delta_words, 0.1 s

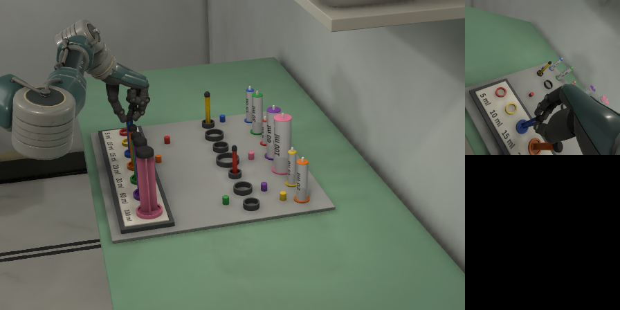R -238 688 1525, 0 100 1, 77 -1 63, 8, tips 15 35 124, 24 57 125, 6 58 125, -10 43 56, -22 42 51. Camera 805, -1 46 89, 100 2 0

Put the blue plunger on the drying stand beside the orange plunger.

R right 1 tipaway 0 close 8t500510497i499496499m500494498r500499500l501500500
